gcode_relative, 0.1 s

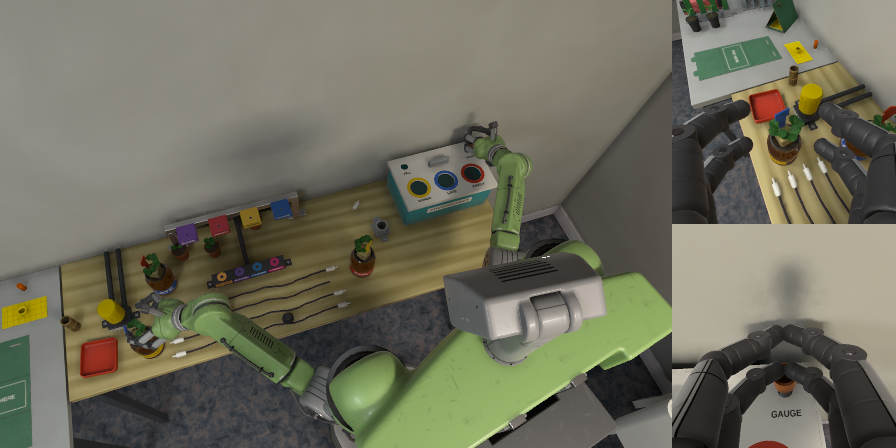R 634 -569 205, 84 -21 -49, -24 -97 1, 0, tips 19 -6 147, 18 6 148, -18 7 146, -18 -7 146. L 520 549 281, 48 66 -57, 81 -59 0, 57, tips 18 37 147, 18 -37 147, -18 -37 147, -18 37 147. Base. Camera -3 323 1446, 40 -25 -88, -49 -87 2

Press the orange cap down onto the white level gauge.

T1 G91 G1 X-0.2 Y0.0 Z-1.1
T2 G91 G1 X-0.5 Y-0.2 Z0.4 A0.0 B0.0 C0.0 S56.7
